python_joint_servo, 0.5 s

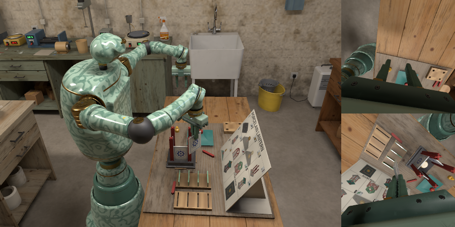R joints 104 33 -90 94 134 -114 46, 502 -153 1086, 1 0 -100, -79 61 0, 3. L joints 109 81 -95 120 134 -117 -8, 375 388 1067, 0 1 -100, 100 7 0, 40. Torso joints 354. Base. Camera 581 -1159 1839, -15 83 -53, 99 15 -4
right.servo_j([1.817, 0.582, -1.576, 1.632, 2.345, -1.993, 0.800])
right.gripper.move(0.003)
left.servo_j([1.896, 1.416, -1.666, 2.100, 2.341, -2.042, -0.135])
left.gripper.move(0.040)
torso.move(0.354)
base.move(0.000, 0.000, 0.000)

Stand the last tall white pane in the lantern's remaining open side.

right.servo_j([2.069, 0.321, -1.712, 1.648, 2.524, -1.847, 1.515])
right.gripper.move(0.000)
left.servo_j([1.896, 1.417, -1.666, 2.100, 2.340, -2.041, -0.136])
